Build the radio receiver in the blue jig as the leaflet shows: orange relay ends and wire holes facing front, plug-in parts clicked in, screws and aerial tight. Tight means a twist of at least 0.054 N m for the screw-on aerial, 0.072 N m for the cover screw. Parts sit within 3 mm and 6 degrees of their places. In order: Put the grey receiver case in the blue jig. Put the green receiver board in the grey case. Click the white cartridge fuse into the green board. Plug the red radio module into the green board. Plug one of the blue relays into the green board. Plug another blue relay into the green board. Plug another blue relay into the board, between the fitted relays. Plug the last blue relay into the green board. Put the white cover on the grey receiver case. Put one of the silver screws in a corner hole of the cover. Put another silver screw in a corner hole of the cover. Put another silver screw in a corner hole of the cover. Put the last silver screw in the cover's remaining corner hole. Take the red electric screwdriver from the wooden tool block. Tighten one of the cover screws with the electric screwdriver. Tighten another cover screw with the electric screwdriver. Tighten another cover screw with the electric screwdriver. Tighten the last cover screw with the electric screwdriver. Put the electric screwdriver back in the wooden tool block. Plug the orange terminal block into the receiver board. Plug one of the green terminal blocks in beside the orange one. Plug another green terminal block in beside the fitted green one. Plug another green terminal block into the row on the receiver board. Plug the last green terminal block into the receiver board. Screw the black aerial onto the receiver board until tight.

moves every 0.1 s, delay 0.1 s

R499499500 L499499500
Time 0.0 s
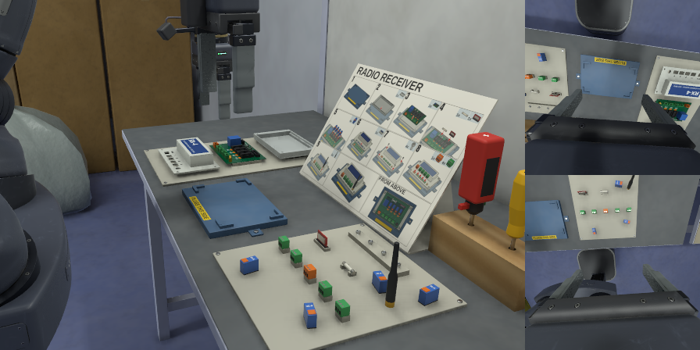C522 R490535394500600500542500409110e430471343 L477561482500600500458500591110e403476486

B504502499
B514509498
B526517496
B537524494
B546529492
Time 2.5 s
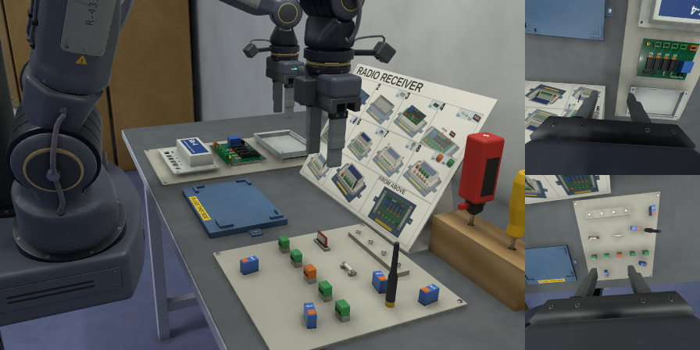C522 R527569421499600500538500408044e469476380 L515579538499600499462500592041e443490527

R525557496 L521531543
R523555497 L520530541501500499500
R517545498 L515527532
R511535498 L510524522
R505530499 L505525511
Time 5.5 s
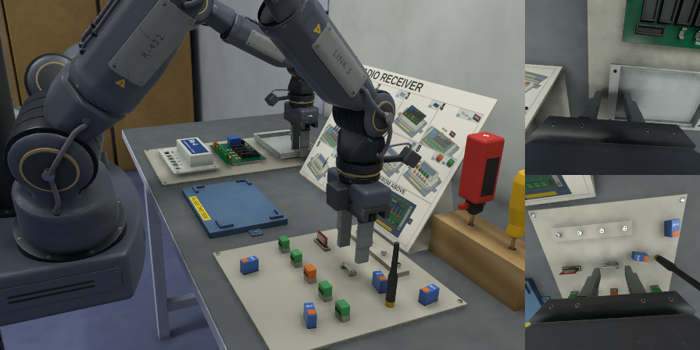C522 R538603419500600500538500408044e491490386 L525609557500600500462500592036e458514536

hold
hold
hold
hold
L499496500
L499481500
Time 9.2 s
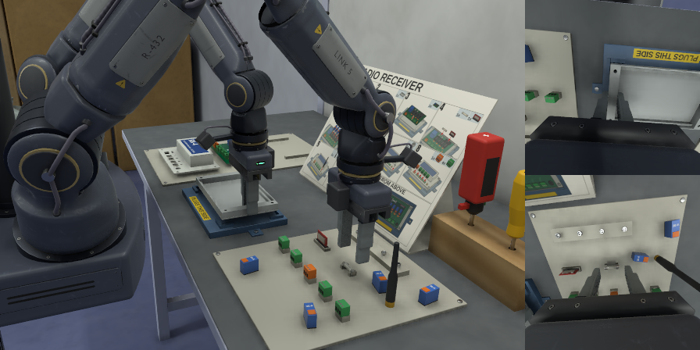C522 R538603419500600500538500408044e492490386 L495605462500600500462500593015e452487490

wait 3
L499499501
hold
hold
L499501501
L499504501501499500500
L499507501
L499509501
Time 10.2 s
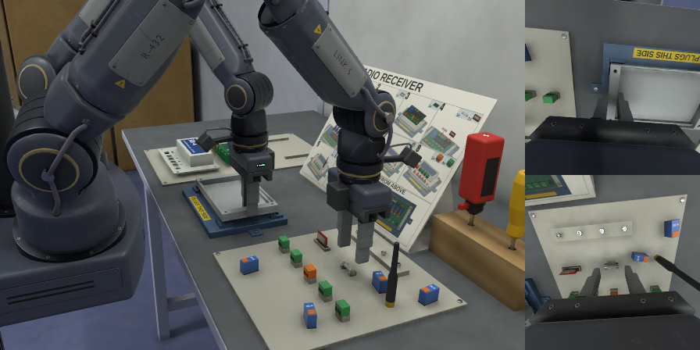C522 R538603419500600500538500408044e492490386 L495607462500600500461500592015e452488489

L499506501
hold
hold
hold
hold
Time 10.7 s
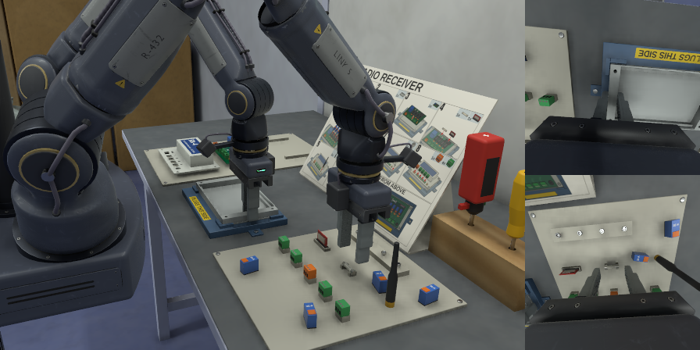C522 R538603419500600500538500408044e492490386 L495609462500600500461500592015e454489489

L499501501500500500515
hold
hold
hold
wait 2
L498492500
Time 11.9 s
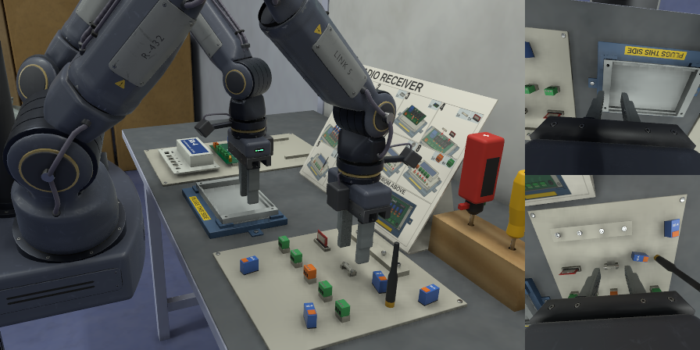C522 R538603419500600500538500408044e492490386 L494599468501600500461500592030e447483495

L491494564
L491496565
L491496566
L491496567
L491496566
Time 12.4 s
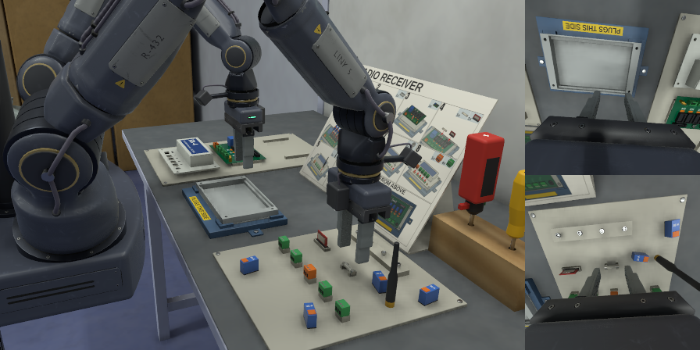C522 R538603419500600500538500408044e492490386 L490594501501600500461501592044e436479514

L491496565
L491496566501501501500
L491496565
L492496564
L492496565
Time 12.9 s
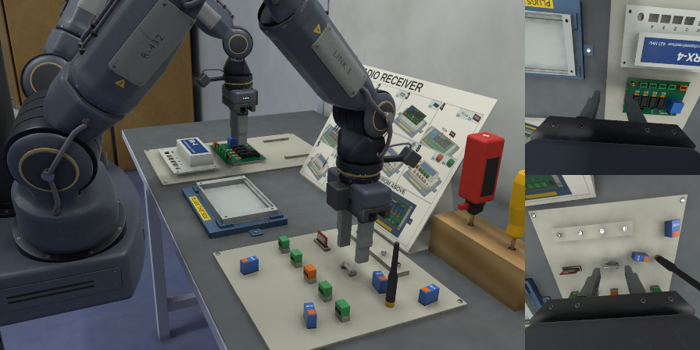C522 R538603419500600500538500408044e492490386 L485592540500600500462500593044e427482530

L492497564
L491498564
L492501556
L494505544
L496513529
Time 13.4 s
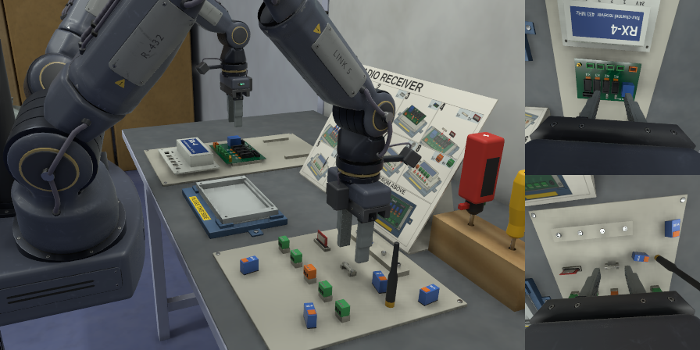C522 R538603419500600500538500408044e492490386 L481591569500600500462500593044e425487539

L498522511500500499500
L499521502
L499511499
hold
hold
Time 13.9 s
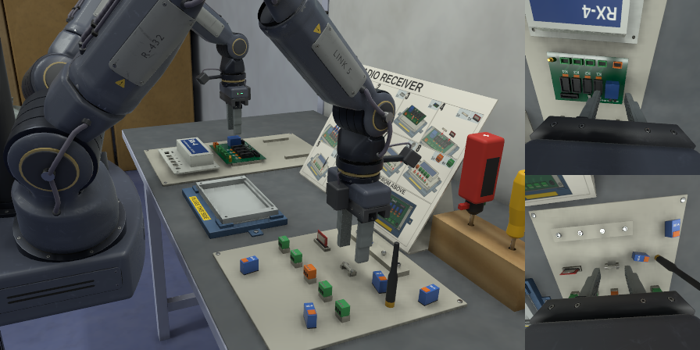C522 R538603419500600500538500408044e492490386 L480600577500600500462500593044e428492544

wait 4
L500499499
hold
hold
hold
L499508499
L499517499500499500500
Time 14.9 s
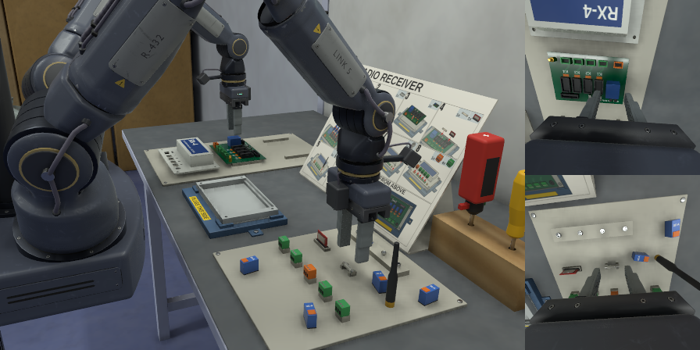C522 R538603419500600500538500408044e492490386 L480600577500600500462500593044e428492544

L498519499
L499514499
L499508499
hold
L499499500
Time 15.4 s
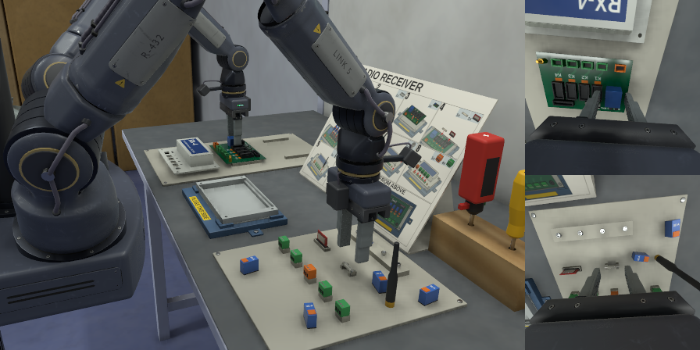C522 R538603419500600500538500408044e492490386 L480607577500600500462500592044e431495545

L499499500500500500460
L499499500500500500460
L499499500500500500460
hold
L500499499500500500470
L500499499
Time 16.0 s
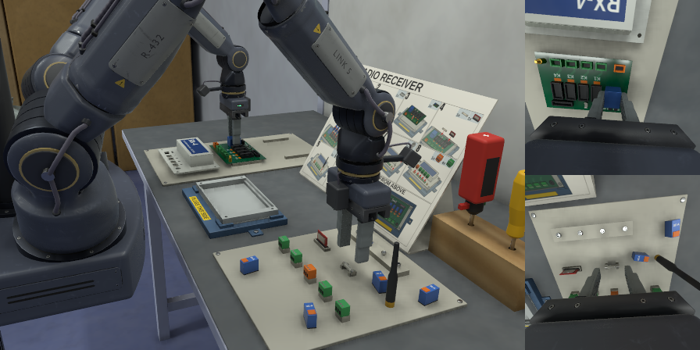C522 R538603419500600500538500408044e492490386 L480607577500600500462500592028e431495546

L499496499
L499481500
L499466500
L500472499
L499489499500500500500
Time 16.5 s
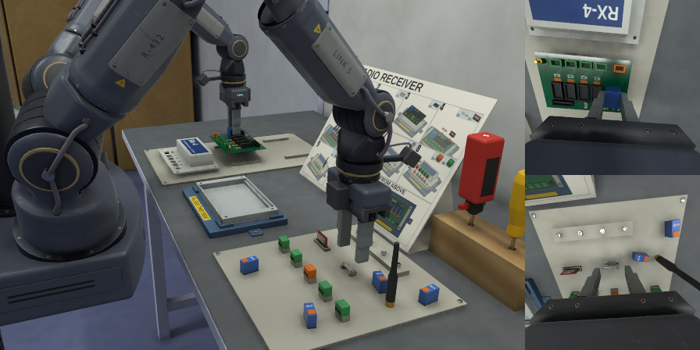C522 R537603419500600500538500408044e492490386 L480598577500600500462500592027e427491543

L499499499
hold
hold
hold
L500494485
L501489469
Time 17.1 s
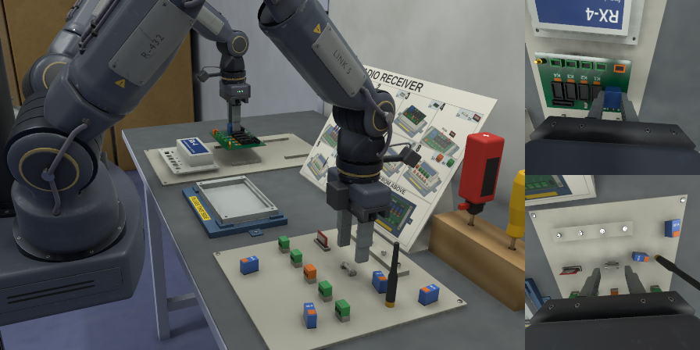C522 R538603419500600500538500408044e492490386 L480598577500600500462500592027e428491543

L501489453
L501493442
L501495437
L502496436
L502496435
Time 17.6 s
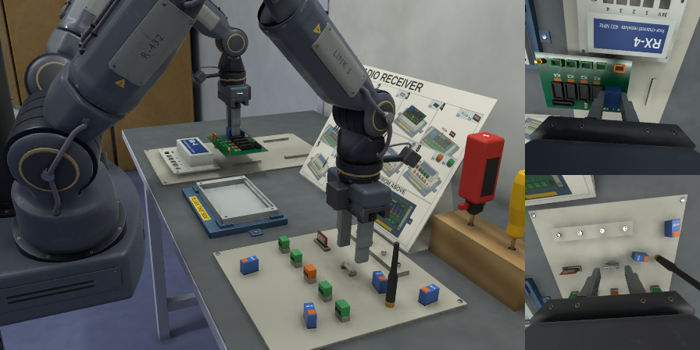C522 R538603419500600500538500408044e492490386 L481594552500600501461500592027e426483533

L501496438e503492482
L501496436e505493482
L501497437e508495479
L502498437e511496477
L501500439
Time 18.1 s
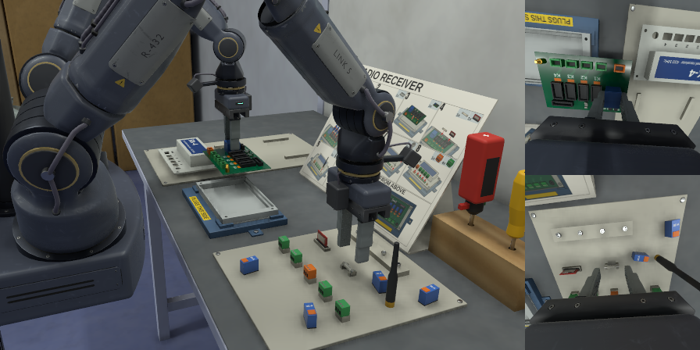C522 R538603419500600500538500408044e492490386 L483593519500600501461499592027e428478521

L501503448
L500509464
L500517482
L499523495
L499516500
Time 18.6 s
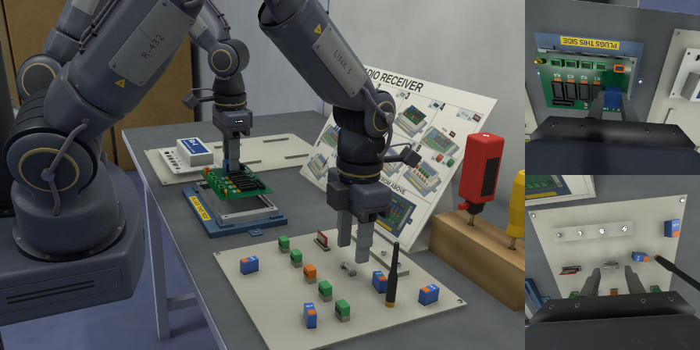C522 R538603419500600500538500408044e492490387 L484597496500600500461499592027e436478511

L499506500
hold
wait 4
L499499501
hold
hold
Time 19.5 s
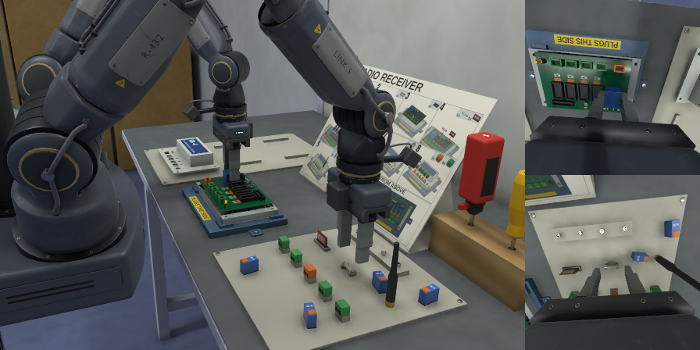C522 R538603419500600500538500408044e492490386 L484602496500600500462500592027e439480511

hold
L498501500
L498503500
L499507500
L499509500
L499506500
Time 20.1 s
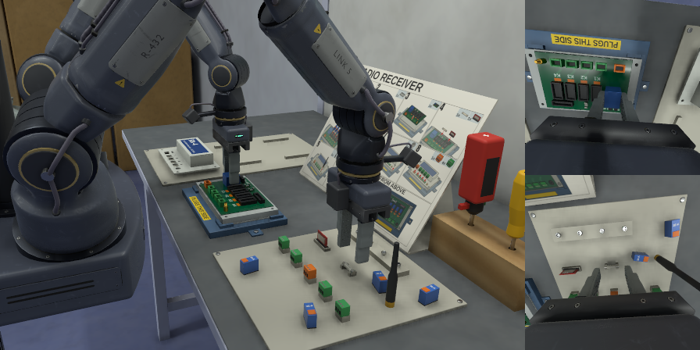C522 R538603419500600500538500408044e492490386 L484604496500600500462500592027e440481511

hold
hold
L499500500500500500511
hold
hold
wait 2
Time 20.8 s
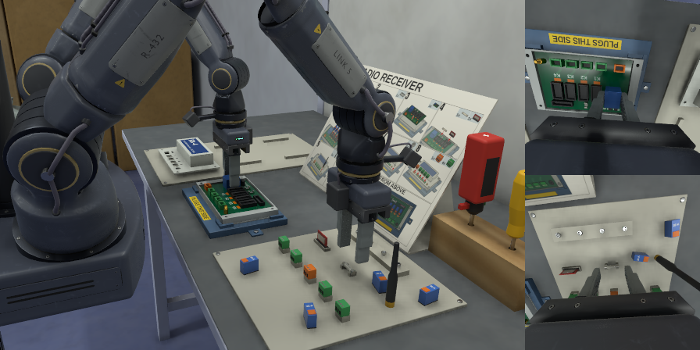C522 R538603419500600500538500408044e492490386 L484605496500600500462500592036e441482511

hold
R499504500 L499488501
R498514501 L499466501
R498519501 L493460513500510499540
R498517501 L481475535500529500540
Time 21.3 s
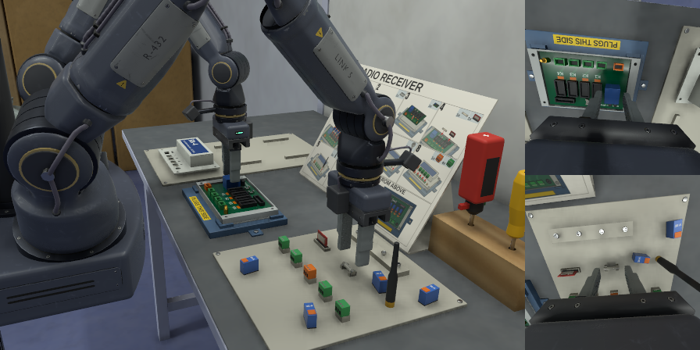C522 R538606419500600500538500408044e493491387 L484599496500600500461500592038e437479511

R499511501500500500460 L472491554500542500540
R499505501500500500460 L470496558500546500536
R499500500500500500460 L469495558501547500500
L470495557501547500500
R499499500500500499466 L470495557501547500500
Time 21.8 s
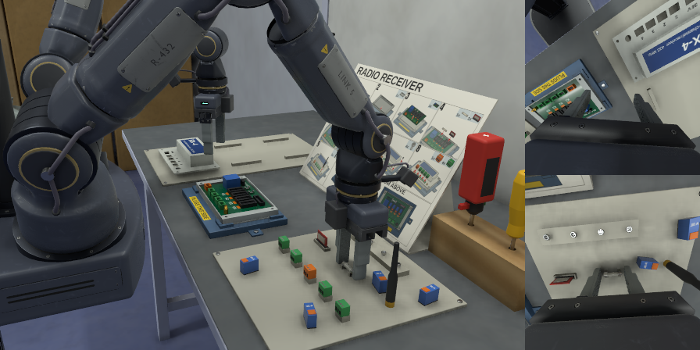C522 R537611420500600500538500407031e496494388 L469591524501600500538500593080e412476529

L472496555500545500500
L474499550501542501500
L479504541501535501500
L486512527501525500500
L493522513500512500500
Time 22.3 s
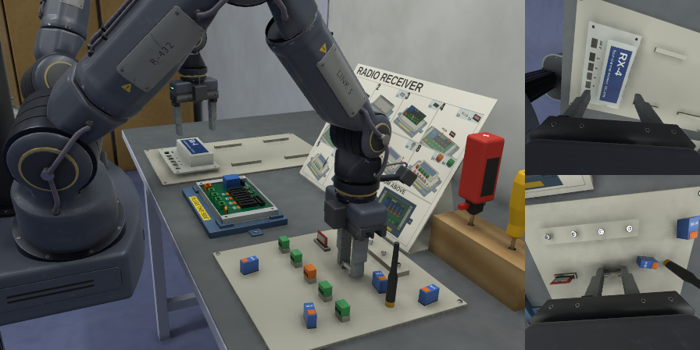C522 R537611420500600500538500407031e496494388 L456592549500600500589500545080e403478535

R500491499 L498522503
R500474499e488490491 L499512499
R499468500 L499502498
R498480499 L499499499
hold
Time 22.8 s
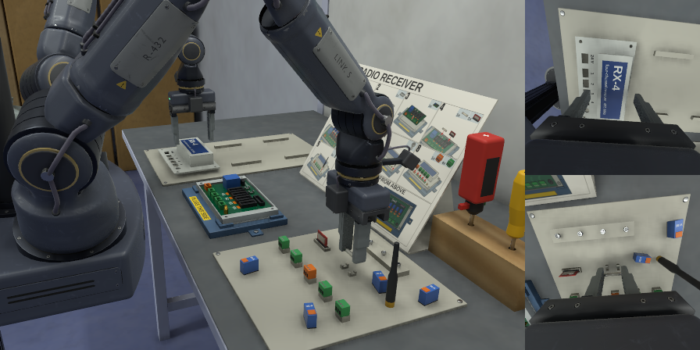C522 R537603420501600500538500407031e492490386 L455599551500600500592500539080e407480537

R500500500
hold
hold
hold
hold
R493490509
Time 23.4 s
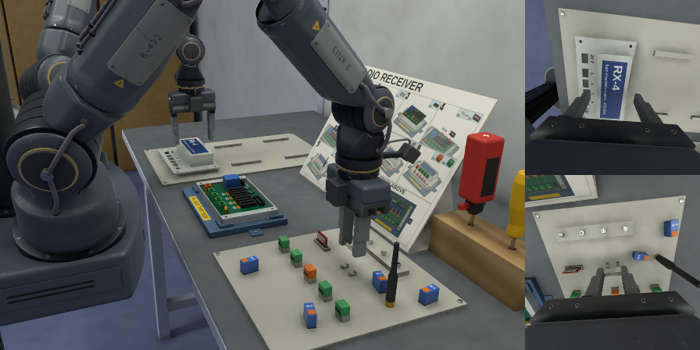C522 R537602420500600500538500407031e491490386 L455599551500600500592500539080e407480537

R486482522
R476482538
R469488549
R466494554500499501500
R466497555
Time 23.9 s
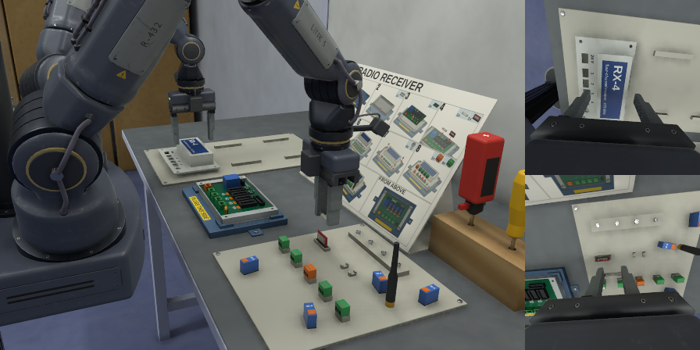C522 R527595437501600500538499408031e487485392 L455599551500600500592500539080e407480537

R466498556
R465498556
R464498556
R466498554
R465498556501500500500e497506538
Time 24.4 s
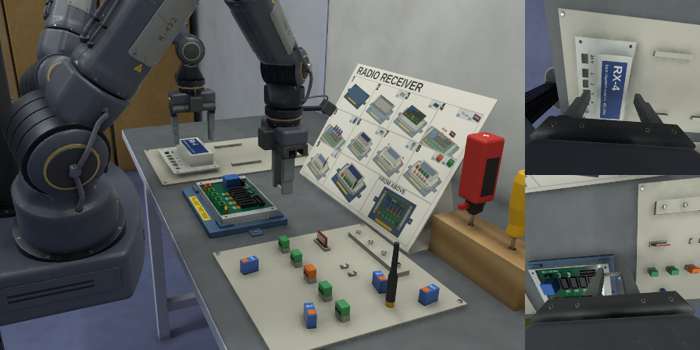C522 R509595466500600499539500408031e486485409 L455599551500600500592500539080e407480537

R466500554e497509538
R473504543
R480509531
R489518516
R497524504
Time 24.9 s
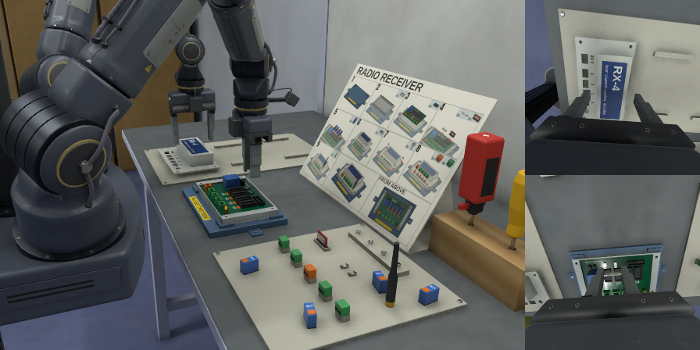C522 R494597489500600500539500408031e484489428 L455599551500600500592500539080e407480537

R500517499
hold
hold
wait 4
R500500498
hold
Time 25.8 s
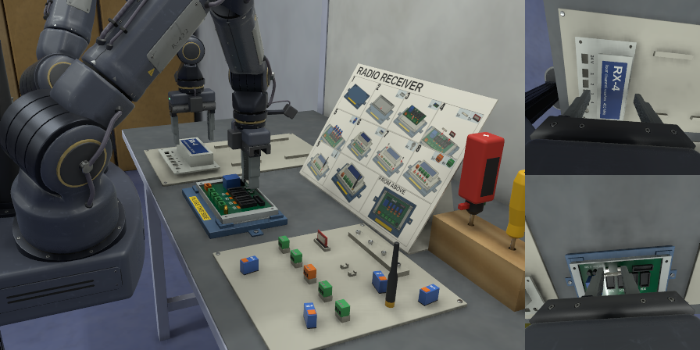C522 R494603490500600500539500408031e485492432 L455599551500600500592500539080e407480537

hold
hold
R499502498
R499504498
R499506498
R499507499
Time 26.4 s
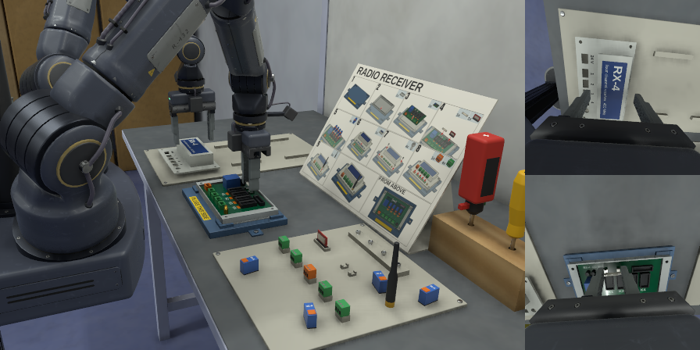C522 R494604489500600500539500408031e485492432 L455599551500600500592500539080e407480537

R500508499
R500510499
hold
hold
hold
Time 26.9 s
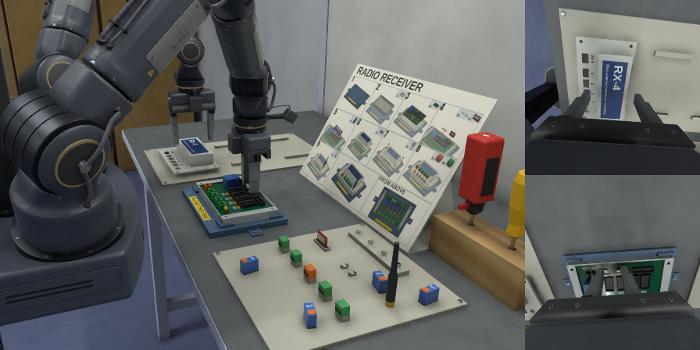C522 R494605489499600501539501408031e486493433 L455599551500600500592500539080e407480538

hold
R499502499
R499495499
R499493499
hold
hold
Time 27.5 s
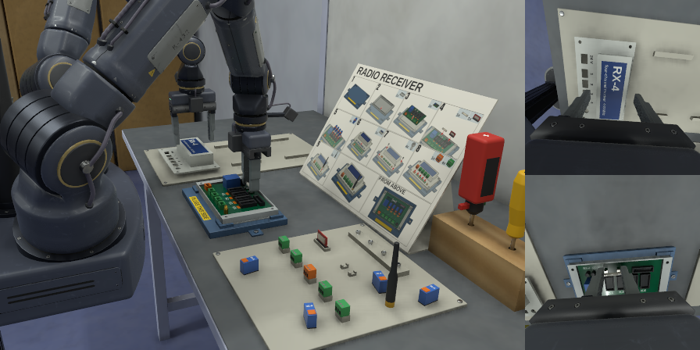C522 R494604489500600500539500408031e485492432 L456599551500600500592500539080e407480537

hold
hold
R500501499
R500504499
R500506499
R500507499
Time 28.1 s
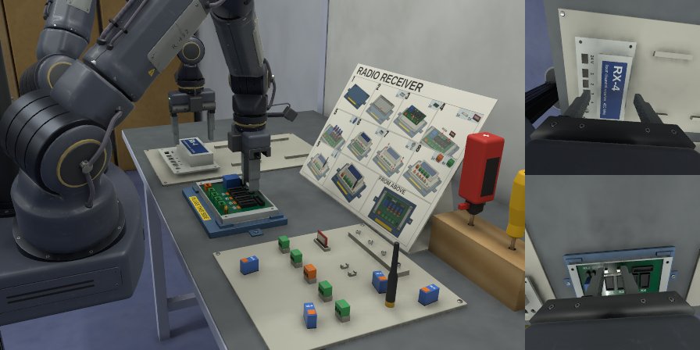C522 R494605489500600500539500408031e485492433 L455599551500600500592500539080e407480537

R500507498
R500508498
R500507498
hold
hold
R499502498
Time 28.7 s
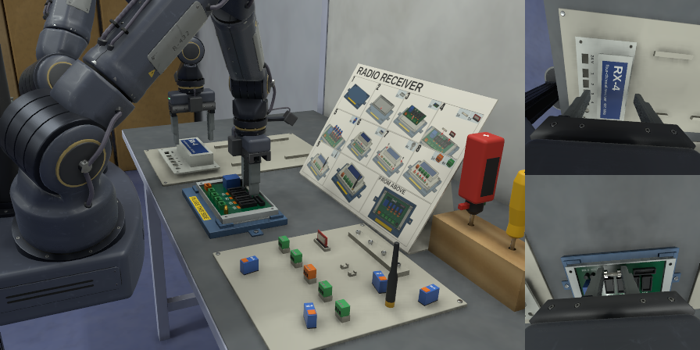C522 R494607489500600500538500408031e486493434 L455599551500600500592500539080e407480537

R499500498500500500510
R499499498500500500508
hold
hold
R500499499
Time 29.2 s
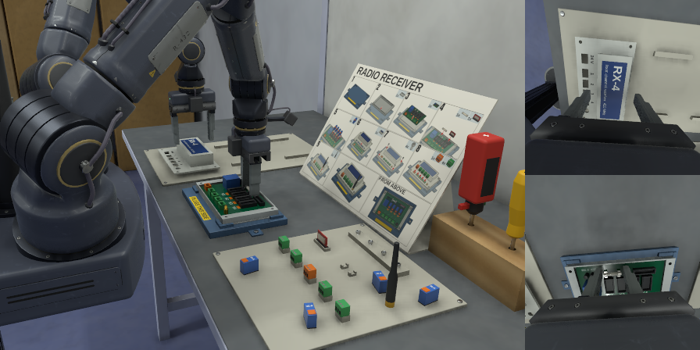C522 R494607489500600500538500408041e485493434 L455599551500600500592500539080e407480537

hold
R500497499
R500486499
R502474496500497500481
R512472480500481500500
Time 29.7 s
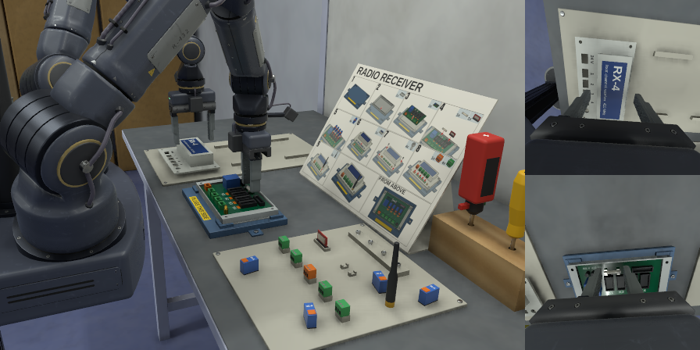C522 R495603489500600500539500408031e485492432 L455599551500600500592500539080e407480537

R525478460500463500500
R534487448500454500500
R536492445500452500500e517502446
R536495445500452500500e514504448
R535496445500453500500e510505451
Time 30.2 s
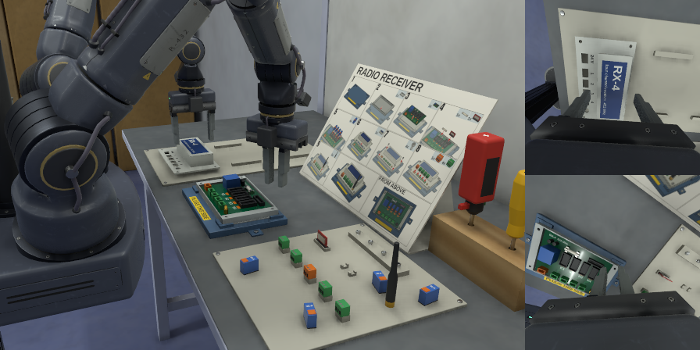C522 R511594465500600500592501461020e492489405 L455599551500600500592500539080e407480537

R535497446500453499500e506506454
R534500447500453499500
R528504457500460500500
R520509470500471500500
R511517483499483499500
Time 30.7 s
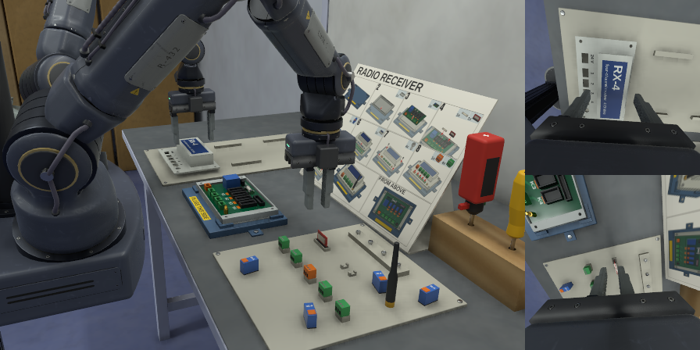C522 R526595443499600501596500529020e494492387 L455599551500600500592500539080e407480537

R503524494
R499517500
hold
hold
hold
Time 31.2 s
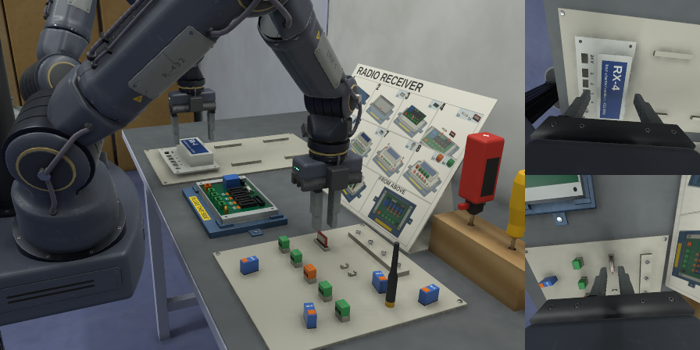C522 R528602440500600500592500538020e497496386 L455599551500600500592500539080e407480537

hold
R499508500
R498515501
R498517500
R499514500
R499508499
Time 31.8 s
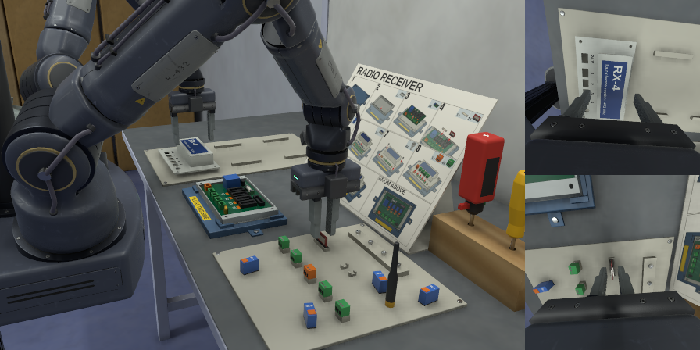C522 R528607440500600500592500538020e499498387 L456599551500600500592500539080e407480537

hold
hold
R499499500501500500480
hold
hold
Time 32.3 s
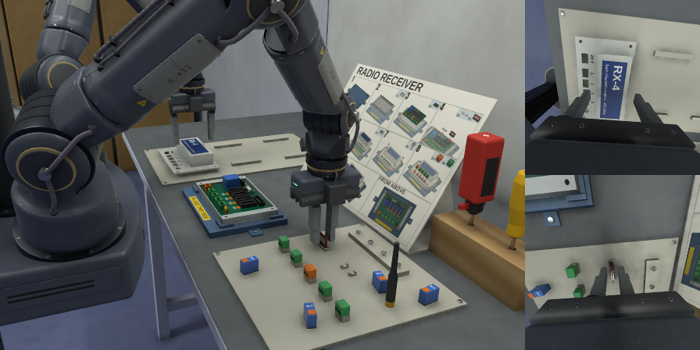C522 R528609440500600500593500538020e500499388 L455599551500600500592500539080e407480537

hold
hold
hold
R499496499
R500481499
R500467499
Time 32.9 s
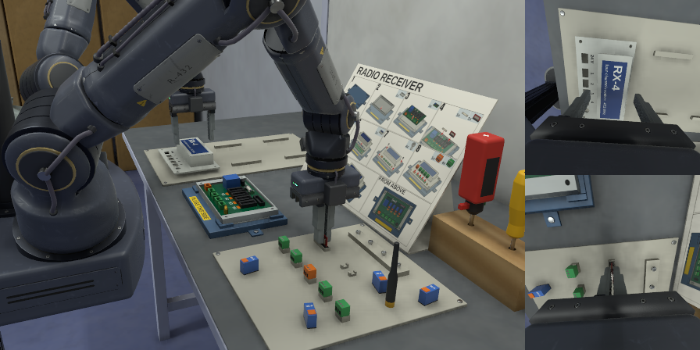C522 R528609440500600500592500538004e500499387 L456599551500600500592500539080e407480537

R499474500
hold
hold
hold
hold
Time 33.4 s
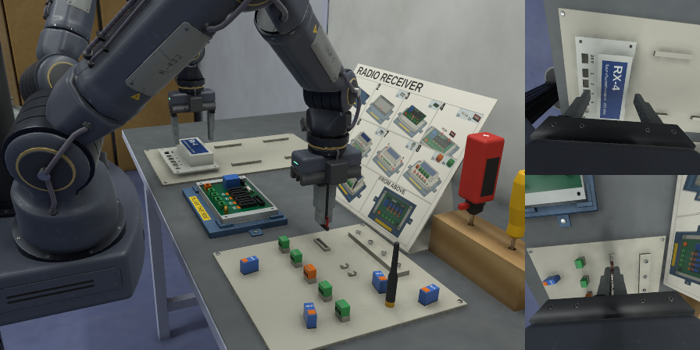C522 R528600440500600500592500538004e496495386 L455599551500600500592500539080e407480537

R499499499
hold
R497494503
R491485510
R482481521
R473484532
R467490540e501498523
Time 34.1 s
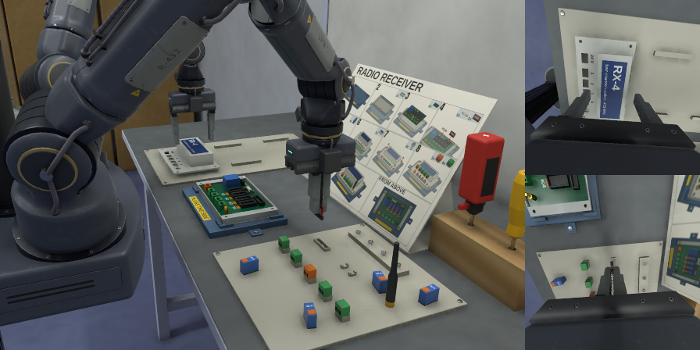C522 R524595445500600501593499538004e494492387 L455599551500600500592500539080e407480537

R464494543
R464497544
R465498543
R469502538500499501500
R475506530
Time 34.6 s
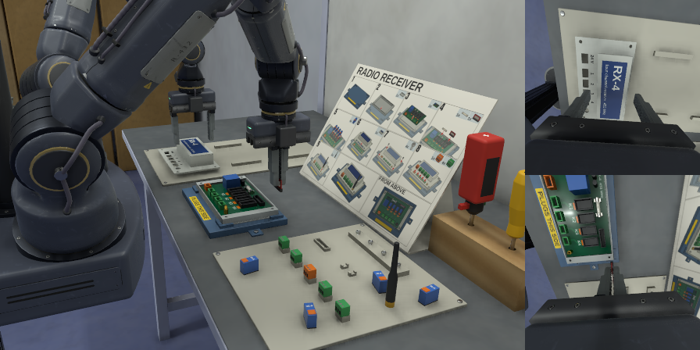C522 R506592467500600500593500538004e494491402 L455599551500600500592500539080e407480537

R484513518
R493522507
R498521501
R500511498
R500502498
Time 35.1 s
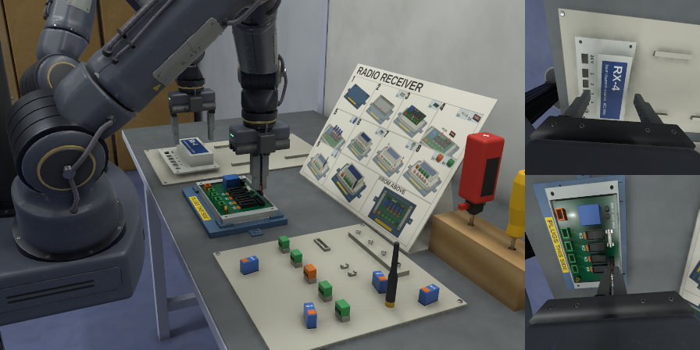C522 R499600476499600500592501539004e496495413 L455599551500600500592500539080e407480537

R499499499
hold
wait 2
R500501499
R499504499
R499507499
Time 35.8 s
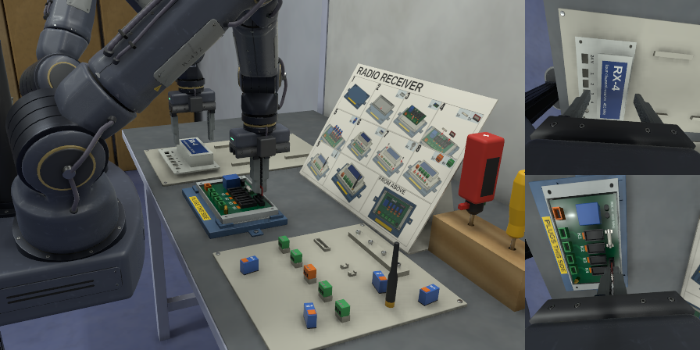C522 R499601476499600500592500539004e496495413 L455599551500600500592500539080e407480537

R499509499
R500511499
R500511498
hold
R500510499
